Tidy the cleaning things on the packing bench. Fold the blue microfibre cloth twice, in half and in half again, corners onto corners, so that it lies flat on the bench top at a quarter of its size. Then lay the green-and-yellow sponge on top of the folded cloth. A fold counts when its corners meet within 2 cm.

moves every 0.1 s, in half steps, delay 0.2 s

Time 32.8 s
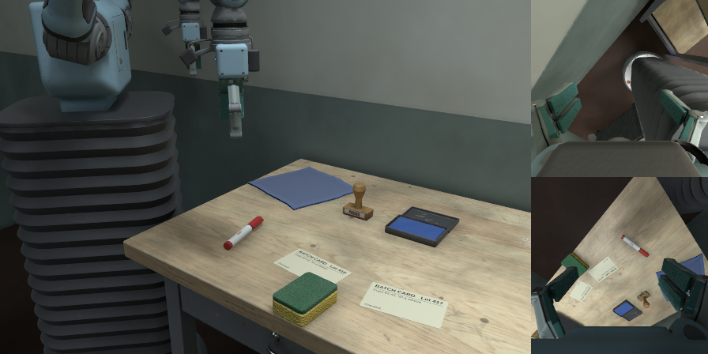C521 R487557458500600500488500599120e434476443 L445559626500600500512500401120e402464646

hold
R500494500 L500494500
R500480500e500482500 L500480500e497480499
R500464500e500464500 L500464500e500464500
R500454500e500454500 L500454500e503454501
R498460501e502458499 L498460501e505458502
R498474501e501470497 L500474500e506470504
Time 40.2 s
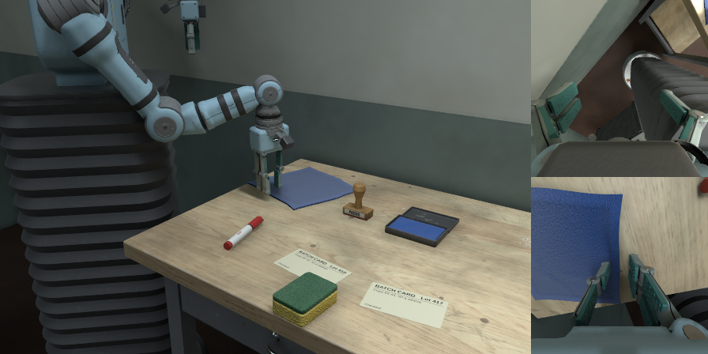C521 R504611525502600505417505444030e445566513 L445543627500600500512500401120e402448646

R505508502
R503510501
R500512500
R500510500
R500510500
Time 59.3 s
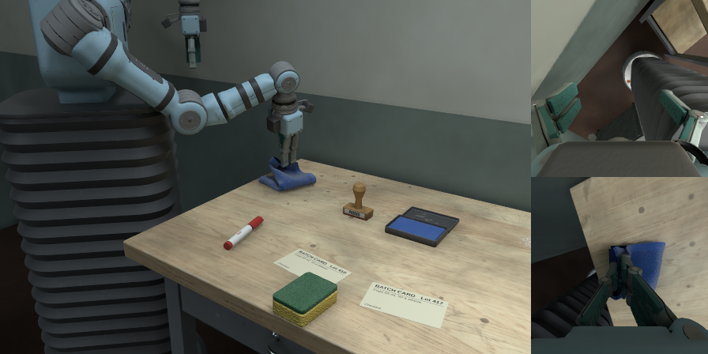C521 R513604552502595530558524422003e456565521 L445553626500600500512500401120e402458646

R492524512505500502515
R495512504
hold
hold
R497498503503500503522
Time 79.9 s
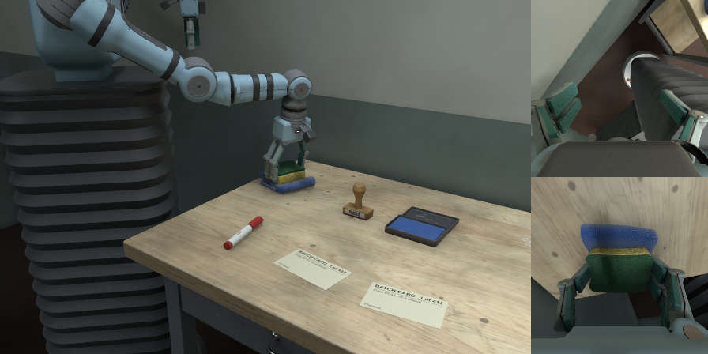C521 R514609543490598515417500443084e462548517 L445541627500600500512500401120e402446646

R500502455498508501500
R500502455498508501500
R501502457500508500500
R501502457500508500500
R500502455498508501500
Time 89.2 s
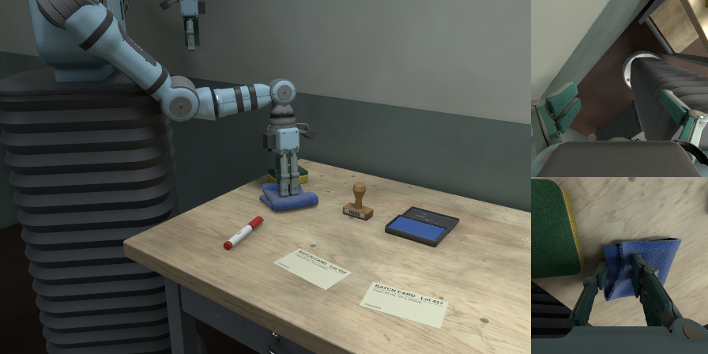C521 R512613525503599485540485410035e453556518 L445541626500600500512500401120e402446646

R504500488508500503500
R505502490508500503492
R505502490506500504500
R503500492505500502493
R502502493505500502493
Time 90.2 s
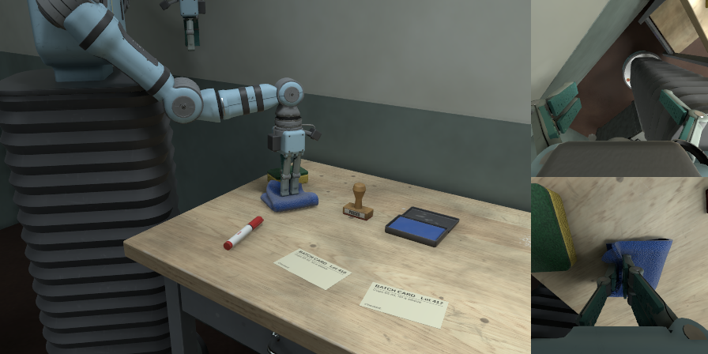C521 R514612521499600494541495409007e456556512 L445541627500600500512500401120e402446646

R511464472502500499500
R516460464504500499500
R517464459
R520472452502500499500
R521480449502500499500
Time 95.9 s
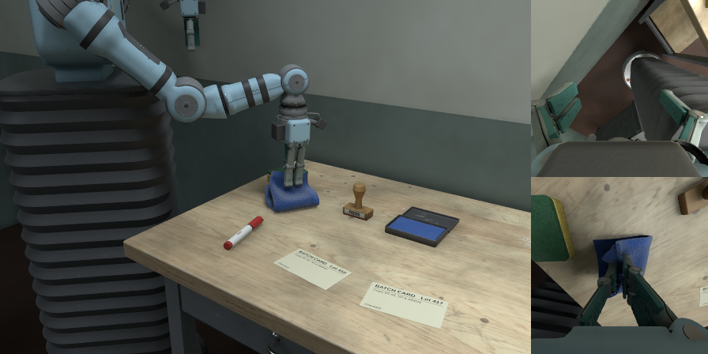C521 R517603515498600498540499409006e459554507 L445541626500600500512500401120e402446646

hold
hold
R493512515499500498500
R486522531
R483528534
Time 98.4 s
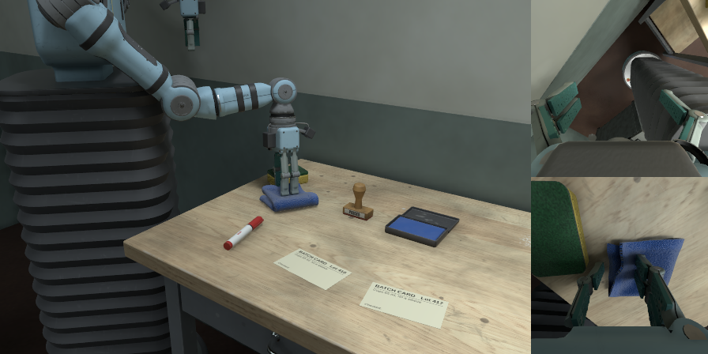C521 R512613526503599484540484410046e452556519 L445541627500600500512500401120e402446646

R500502496
R502502495503500501496
R503500492511500506500
R502498493521500511496
R503494490523500510500
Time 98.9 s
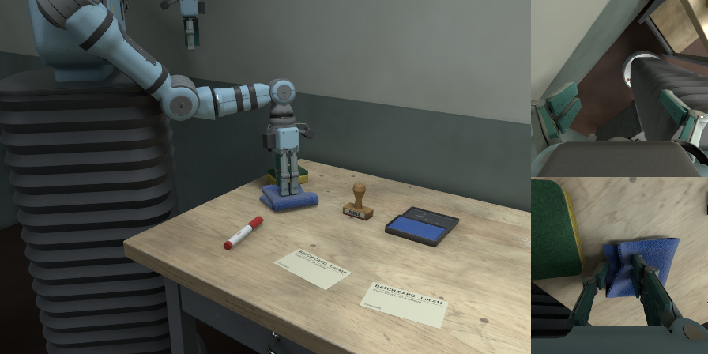C521 R512613526502599485540486410039e453556518 L445541627500600500512500401120e402446646

R503494492521500509496
R502494495513500506500
hold
R500498500500500500500
hold
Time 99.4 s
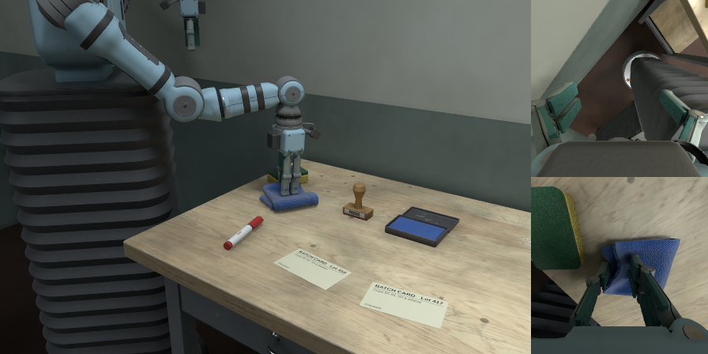C521 R513612524496600499541500409031e456555512 L445541626500600500512500401120e402446646

hold
R500502500500500500497
R499502498500500500509
R499500498500500500490
R500500500500500500505
hold
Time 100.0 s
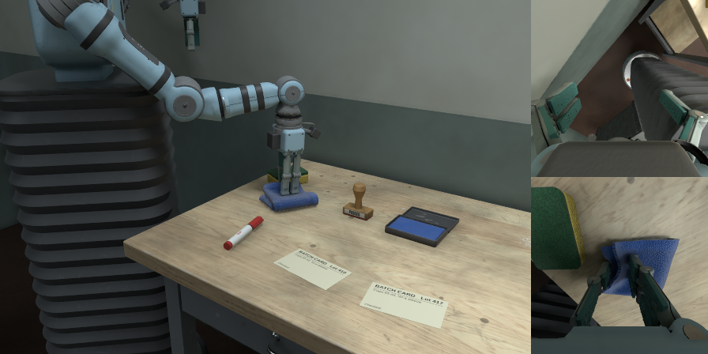C521 R513611524497600498541500409030e456556513 L445541626500600500512500401120e402446646

hold
R500500500500500500496
hold
hold
hold
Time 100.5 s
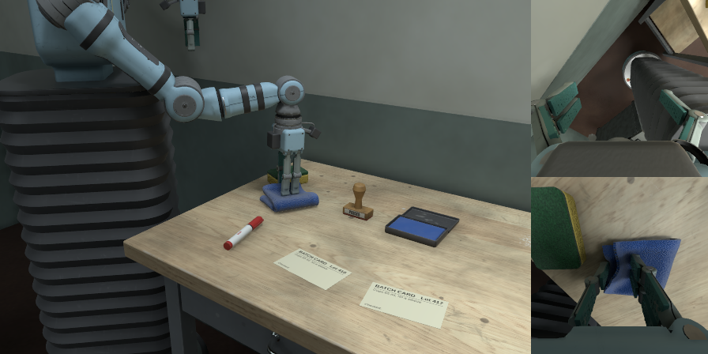C521 R513611524497600498541499409031e456555513 L445541626500600500512500401120e402446646

R498500501495500498500
R497498503492500497492
R498498505
R497500503497500499490
R499500503500500500500
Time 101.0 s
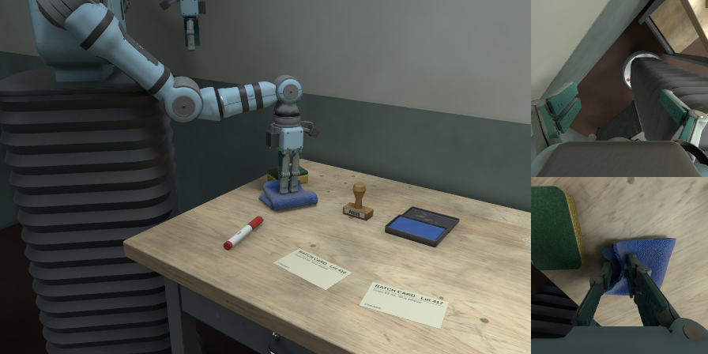C521 R513611525498600495541496409023e455556514 L445541626500600500512500401120e402446646

R498500501503500501492
R500500500505500502493
R500500500505500502500
hold
R501498497
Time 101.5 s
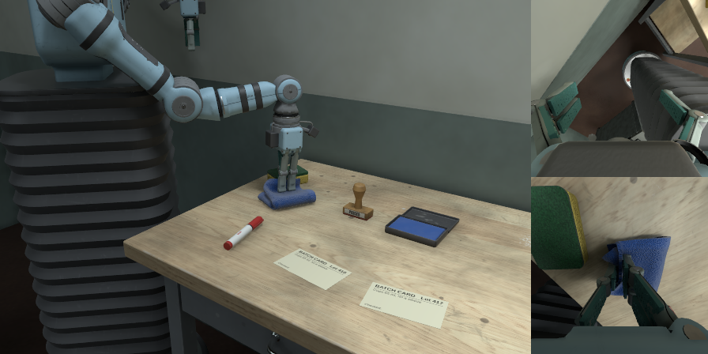C521 R512611525497600497541498409008e455556514 L445541626500600500512500401120e402446646

R506484487
R510468475501500497500
R514460465
R517464459
R512478474
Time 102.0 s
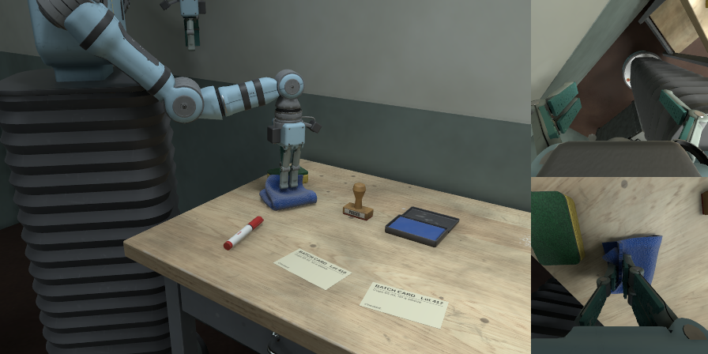C521 R514605521499600498541498409008e456556511 L445541627500600500512500401120e402446646

R505492490
R500500500500500500500
hold
R501498497
R509494477
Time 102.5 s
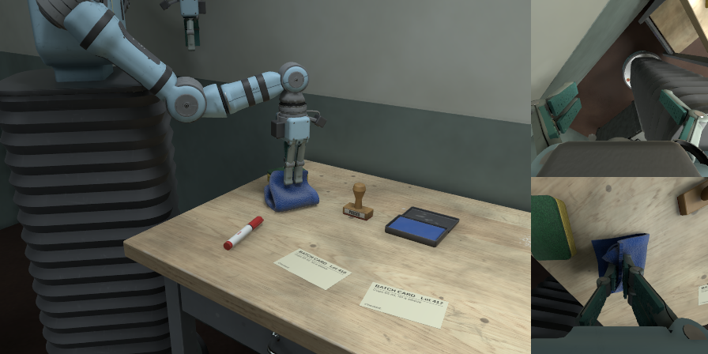C521 R516603517499600498541499409008e458555509 L445541626500600500512500401120e402446646

R516490458501502497500
R522490446
R524492446501500497500
R523498448501500497500
R521504449
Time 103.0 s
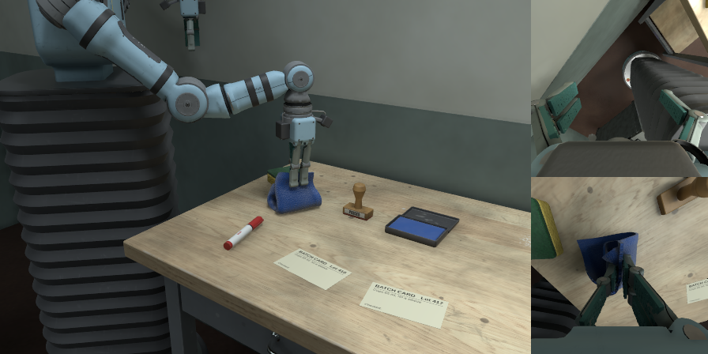C521 R520601507500600499540499408008e461553501 L445541626500600500512500401120e402446646

R523508448499500498500
R520512452
R514508469500500496500
R506502487
R499500498499500498500
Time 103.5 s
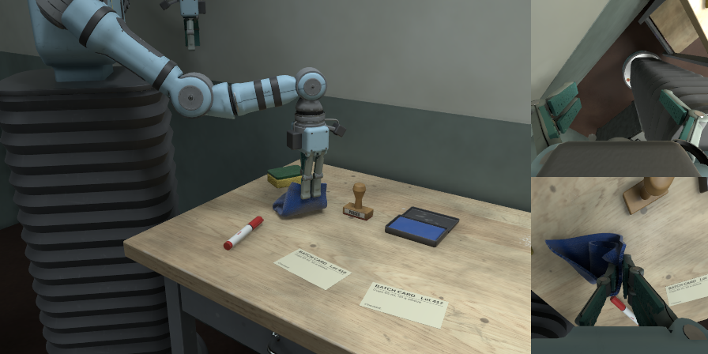C521 R525603495501600499540499408008e465549493 L445541626500600500512500401120e402446646

hold
hold
hold
R493498520498500501500
R485494538499498503500
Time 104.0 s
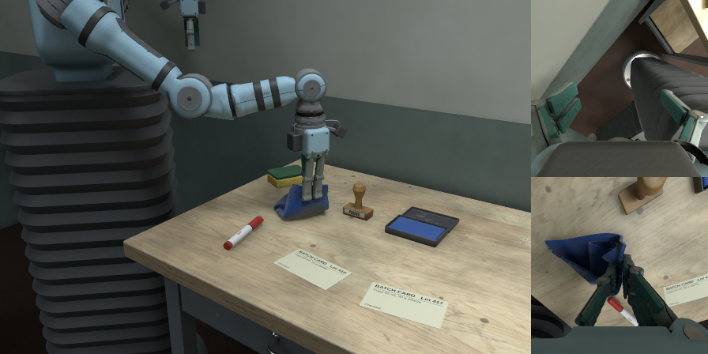C521 R525603495502600499540498408008e464550493 L445541627500600500512500401120e402446646

R479494546499498503500
R479498545499498503500
R479504545499498503500
R479506545499498503500
R478512543
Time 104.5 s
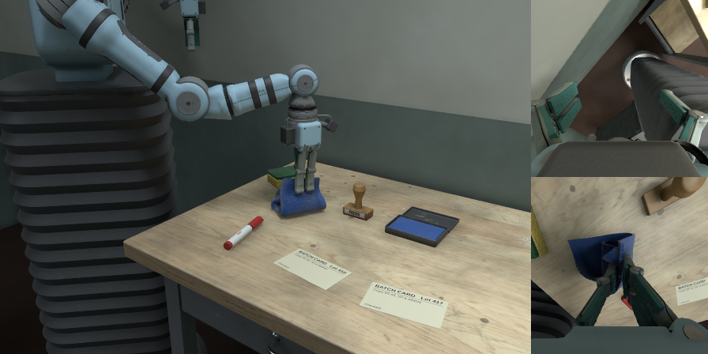C521 R520602506501600497542497409008e461553501 L445541627500600500512500401120e402446646

R481512539501498502500
R488508524
R495502508501498502500
hold
hold
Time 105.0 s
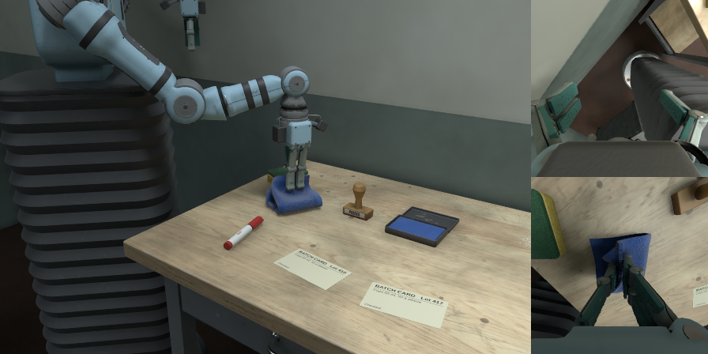C521 R517605514499600497543498410008e458555506 L445541627500600500512500401120e402446646

R498498505
R494494513
R492492518
R492494518502500499500
R495496510
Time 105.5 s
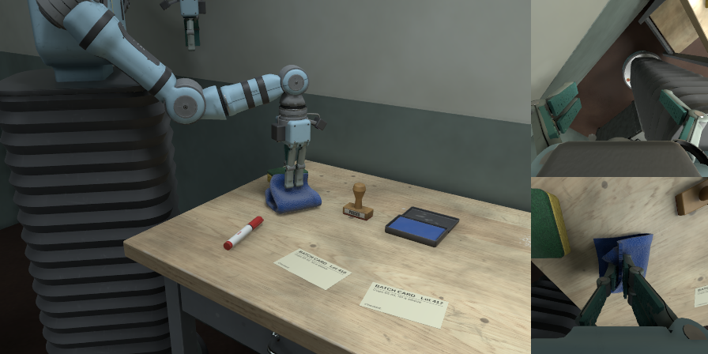C521 R516604516499600497543498410008e457555508 L445541626500600500512500401120e402446646

hold
R500500500501500502500
hold
hold
R499508498
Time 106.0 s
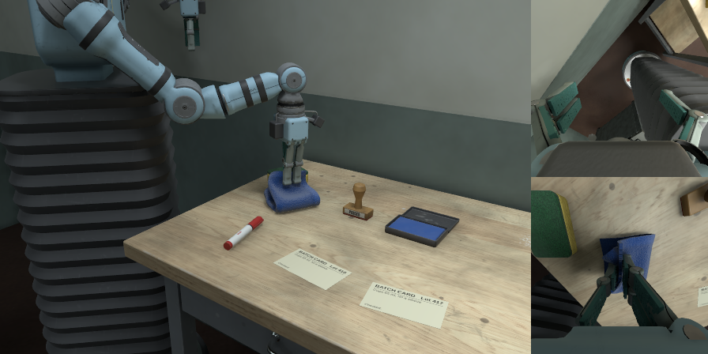C521 R515603517499600498543499410008e457555509 L445541626500600500512500401120e402446646

R499518498498500501500
R497524499
R498522501500498500500
R498520505
R496518506500498500500
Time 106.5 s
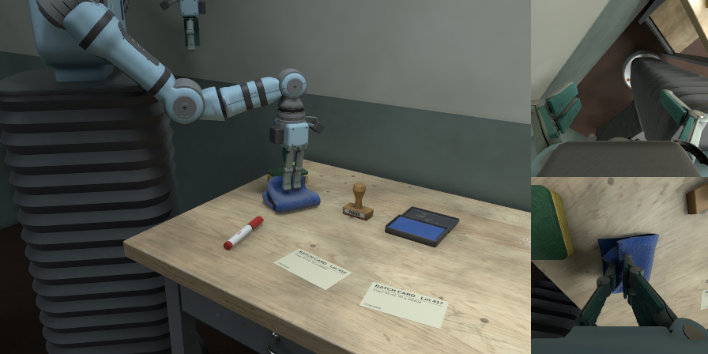C521 R515607517498600497544498410008e457556509 L445541626500600500512500401120e402446646

R496514506
R498510505
hold
R500500500
hold
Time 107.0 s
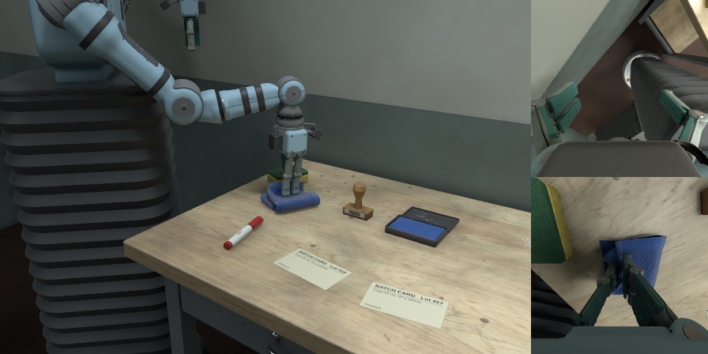C521 R514611519498600497545498410008e456556509 L445541626500600500512500401120e402446646

hold
R499502503
R498502505500500500510
R495500508
R492500514500500500519
R491502516
R492502514502500499520
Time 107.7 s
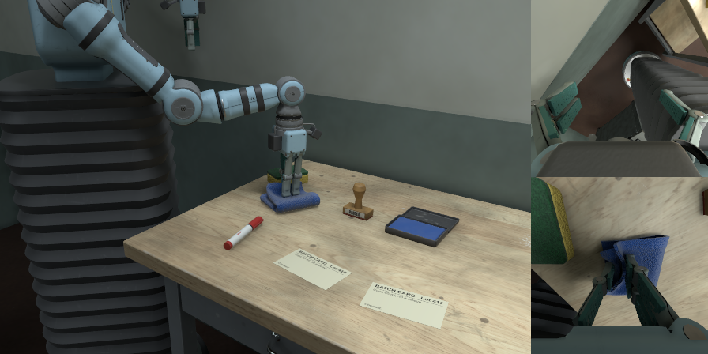C521 R514611520499600497544498410020e455557511 L445541626500600500512500401120e402446646

R494502511
R495502508500500500510
hold
R499498503
R501486502
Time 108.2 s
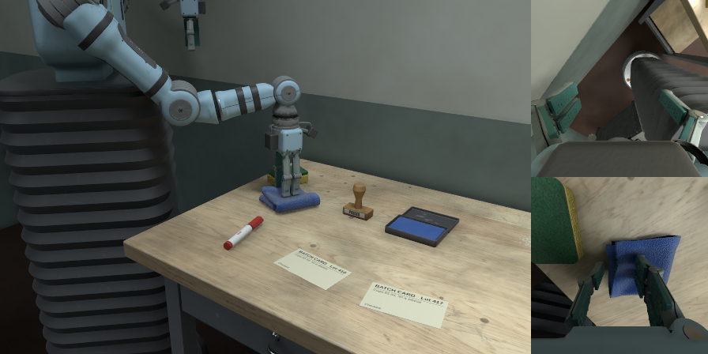C521 R512611523499600497544498410049e454558513 L445541626500600500512500401120e402446646

R501472502
R500462504502500499500
R498460507504502499500
R500454511505504496500
R501454513506504493500
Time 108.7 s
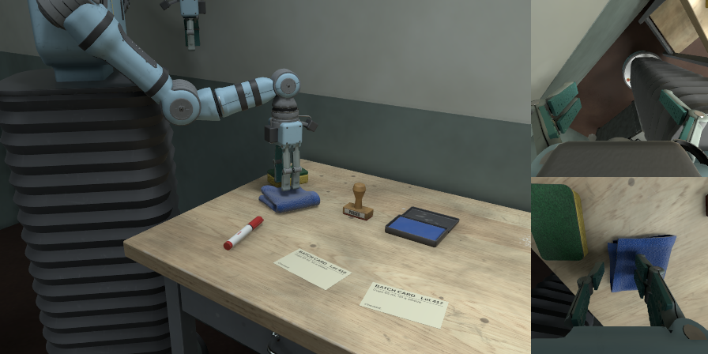C521 R512605524500600498544499410049e454557513 L445541626500600500512500401120e402446646

R501470508
hold
hold
hold
R502500512503476501512
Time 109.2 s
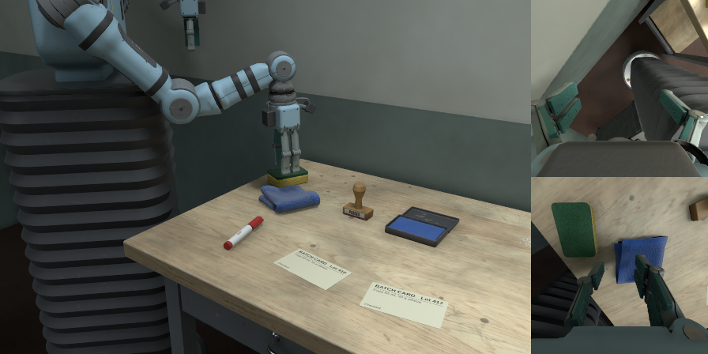C521 R512598526503600501542500409049e454557515 L445541627500600500512500401120e402446646

R503502525504450500523
R506502532506438500500
R506502532506438500524
R506502532506438500500
R505504530506440500514
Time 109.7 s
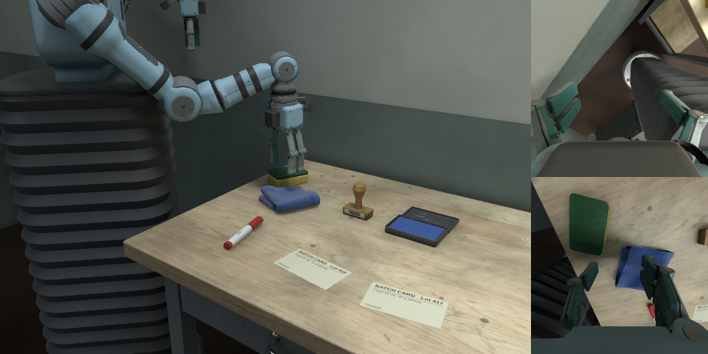C521 R513598531501600505571503429075e455555516 L445541626500600500512500401120e402446646

R505504530506438500500
R503506531506440500512
R506508532507440497500
R505508530509440495510
R505508530510438494500
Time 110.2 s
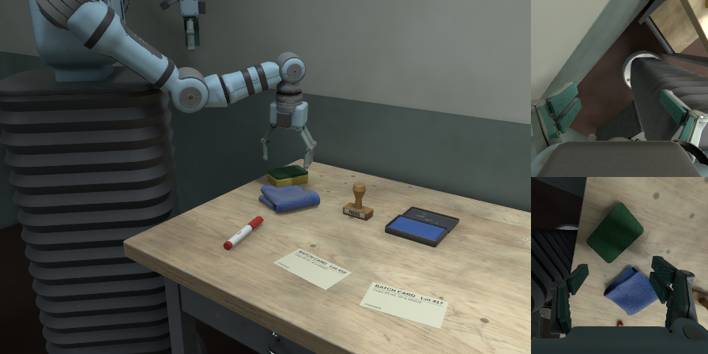C521 R514600539497599510597506478103e459550519 L445541626500600500512500401120e402446646

R505510530509440496510
R505510530509440496500
R506508528509444495500
R505504518505466496500
R500502506502488499500
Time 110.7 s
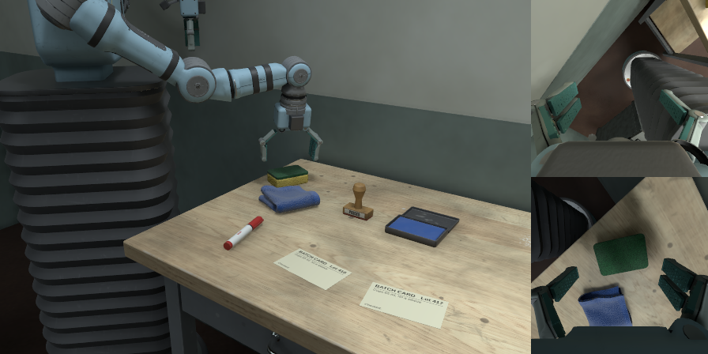C521 R516603547493599515594502534120e463544521 L445541626500600500512500401120e402446646

hold
hold
R498514501
R499528503
R499534503
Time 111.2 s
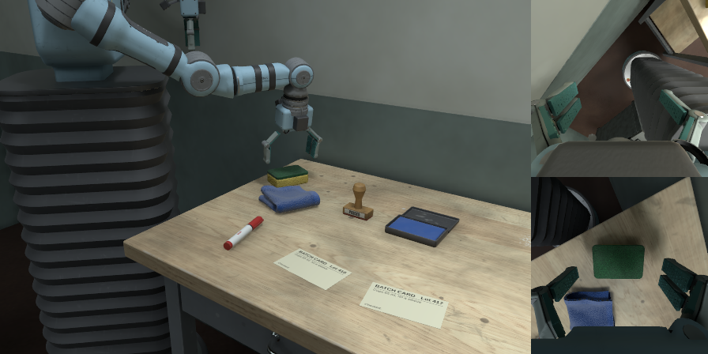C521 R516603549492598516590500544120e464543521 L445541626500600500512500401120e402446646

R498532501501502497500
R498534501
R496532501
R499518503
hold
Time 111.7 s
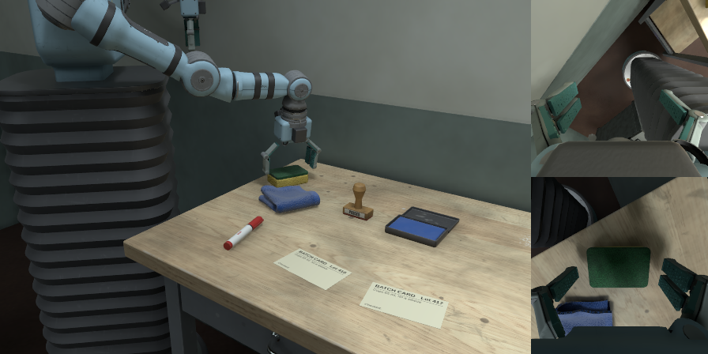C521 R515612550493598516590500543120e464542520 L445541627500600500512500401120e402446646

hold
R500500500500500500463
hold
hold
hold
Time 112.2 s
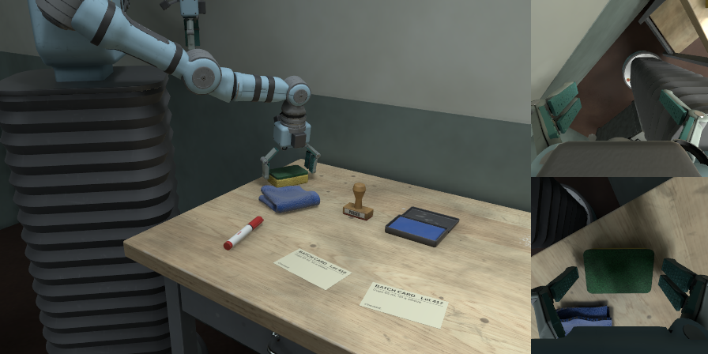C521 R515614550493598516590500543112e465542520 L445541626500600500512500401120e402446646

hold
hold
hold
hold
R500480494500498500500
R499458485
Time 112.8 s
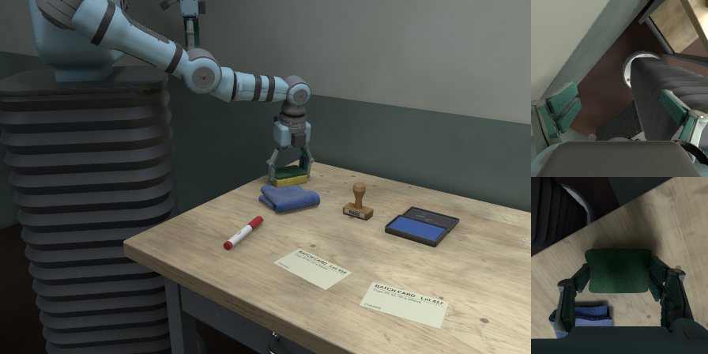C521 R515614550493598516590499543084e465542520 L445541626500600500512500401120e402446646

R498452473500498500500
R496458461499496503500
R497466448499496503500
R497474437499496503500
R499484430
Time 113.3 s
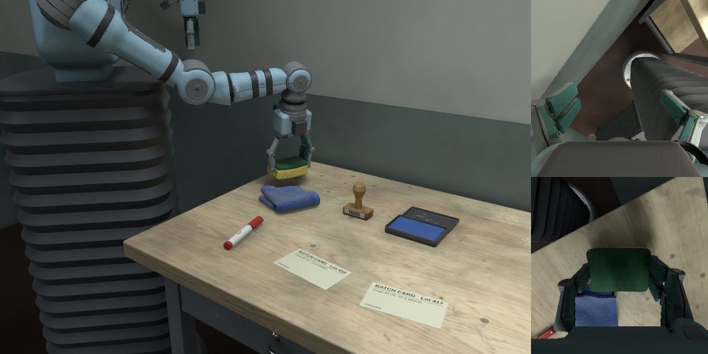C521 R515603542493598516589499545084e461548517 L445541627500600500512500401120e402446646

R500492427
R500498427
R498502428
R500508438
R502516448
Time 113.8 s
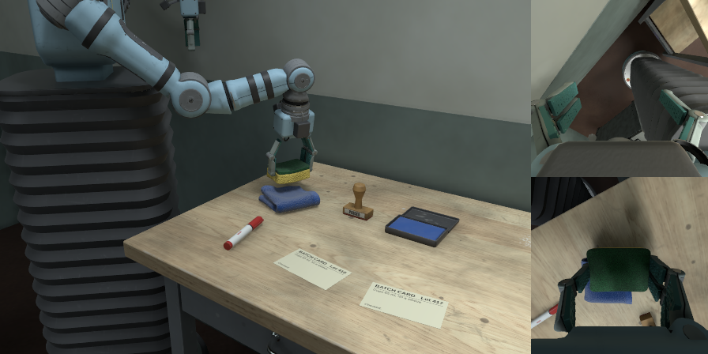C521 R515601524492598516589499546084e461553506 L445541626500600500512500401120e402446647

R501522463
R501524476
R500520489
R497516497
R494512500
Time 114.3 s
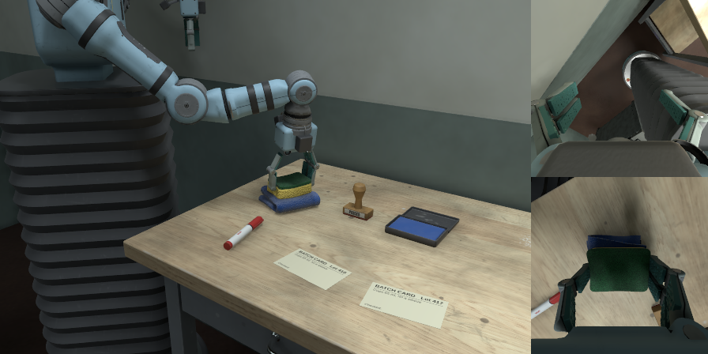C521 R515606515491598516589500546084e461554500 L445541626500600500512500401120e402446646

R494510502
R494510502
R494510502
hold
hold
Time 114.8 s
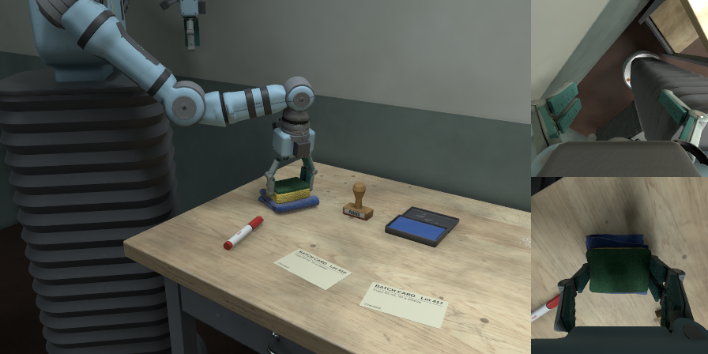C521 R514609515492598515589500546084e459555500 L445541626500600500512500401120e402446646

hold
R498496501492500495500
R497492503484500491500
R496492506479500489500
R496492506479500491500
R497494503487496494500
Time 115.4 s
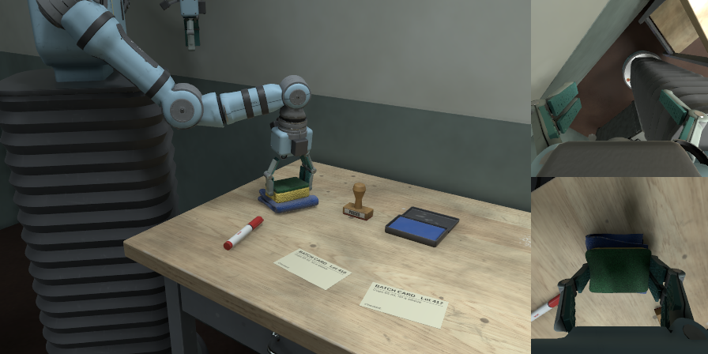C521 R514608515496600508589500546084e456558504 L445541626500600500512500401120e402446646

R496498501495494498500
R496500501499492498500
R496500500500492500500
R496500500500494500500
R494502500500494500500
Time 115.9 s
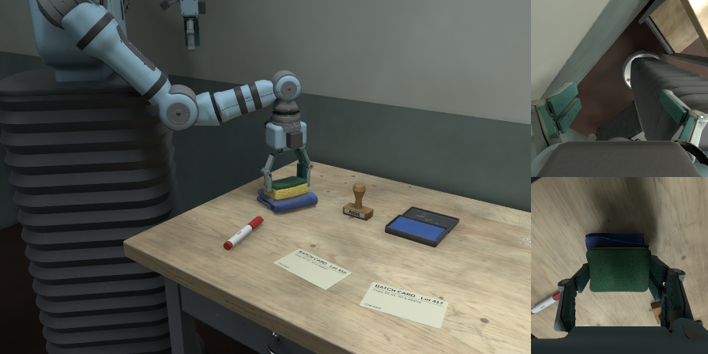C521 R513607516501600500587499550084e454559507 L445541627500600500512500401120e402446646

hold
R498500501
hold
hold
R503482507507504506500
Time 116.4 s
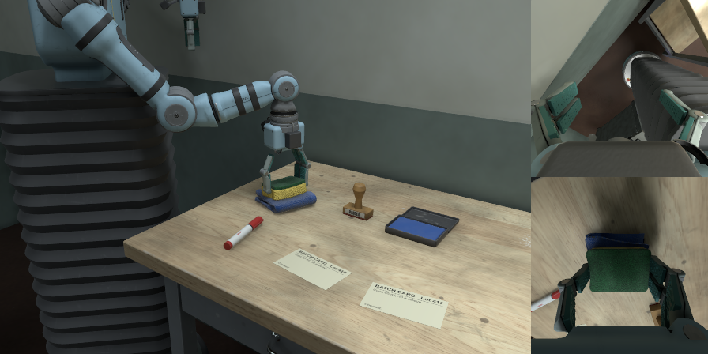C521 R512607516501600500585499553084e453560507 L445541627500600500512500401120e402446646

R505466518513508512500
R505464536515510511500
R507476553514510508500
R508490572513510506500
R508500583510508505500
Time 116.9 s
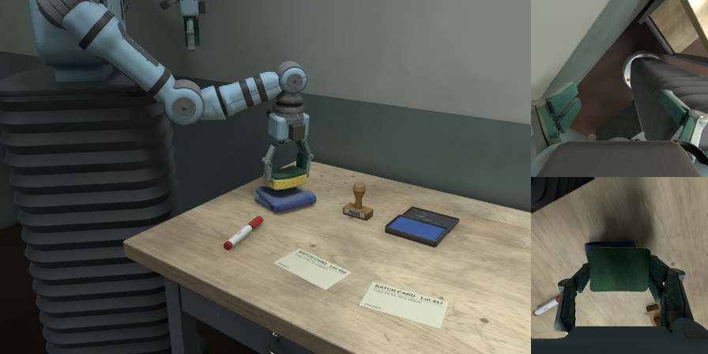C521 R513601524494599510588501547084e458555508 L445541626500600500512500401120e402446646

R508508587508506503500
R507516585504502500500
R506522577
R504526561
R502530540
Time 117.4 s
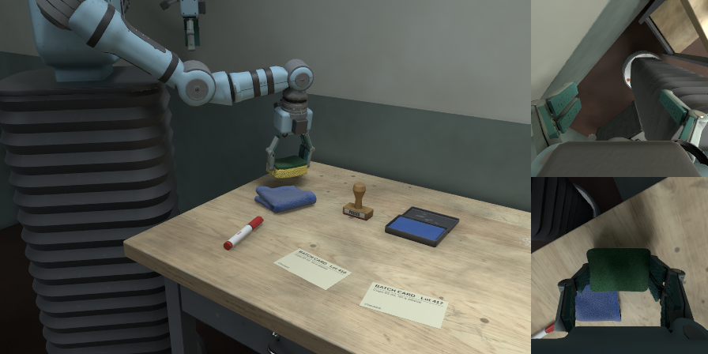C521 R515604545491598515590502544084e463546519 L445541627500600500512500401120e402446646

R502534523
R501536513
R500534506
R501520502
R503508501
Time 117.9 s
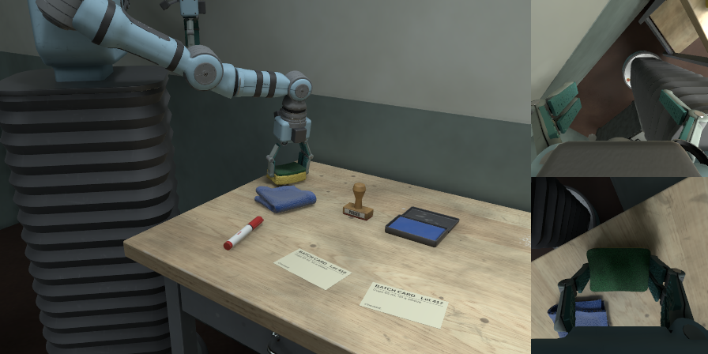C521 R515613551491598515590501544084e466539521 L445541626500600500512500401120e402446646

hold
hold
R500500500500500500536
R500498500
R500494500
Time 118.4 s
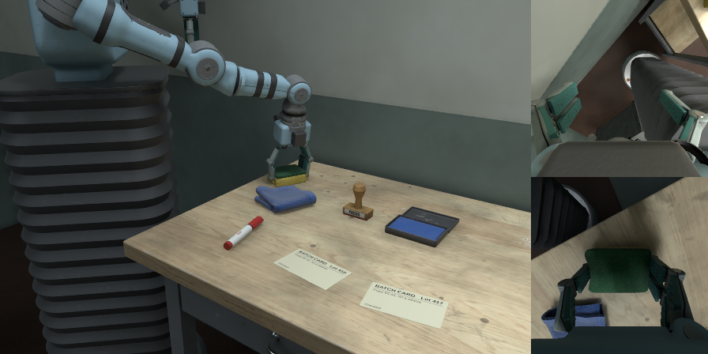C521 R515613551492598516590501544084e467538521 L445541626500600500512500401120e402446646

R502484499
R500470496
R500458489500502500493
R498458484496514501500
R498464477494530502486
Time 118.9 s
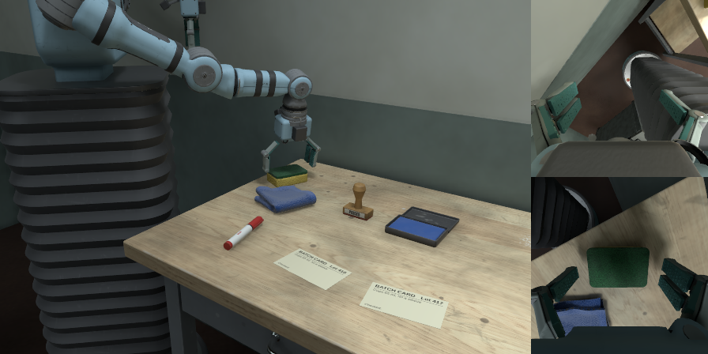C521 R516608551492598516590500543117e464543521 L445541627500600500512500401120e402446646

R497474471493546503500
R497484465491556504485
R495488464490560506500
R495490464490560506484
R496492463489562504500
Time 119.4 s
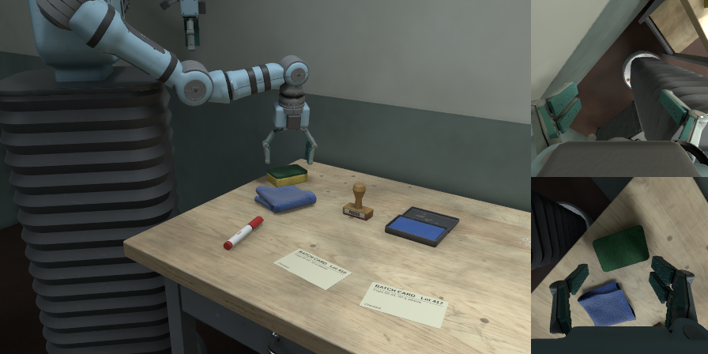C521 R515601543496599512600504504091e460549520 L445541626500600500512500401120e402446646

R496494463491560504483
R496498461491560504500
R496500463492560501481
R496502463491560499500
R496502463491558499480
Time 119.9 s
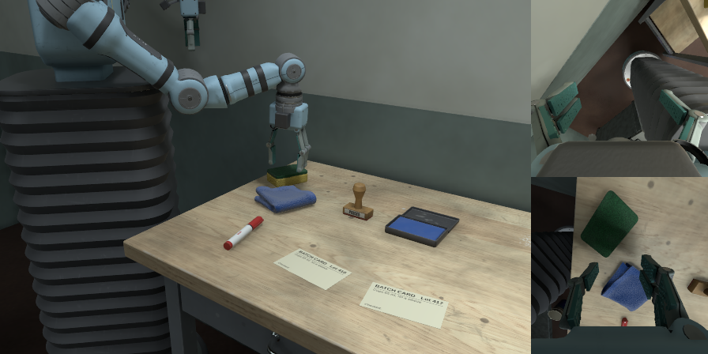C521 R514600533498600506586504450059e457553517 L445541626500600500512500401120e402446646

R496504463492560501500
R498502467494556500500
R498502479496536500500
R499500492
hold
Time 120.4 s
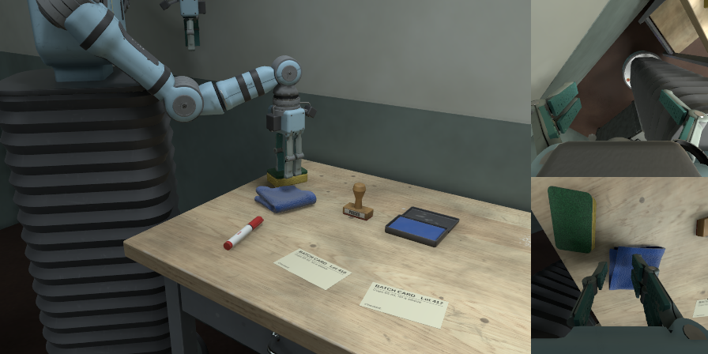C521 R513600525500600500553500415039e455556513 L445541626500600500512500401120e402446646

hold
R500514506495500498493
R502528510490498495488
R502534506489498494500
R503532501491500493500
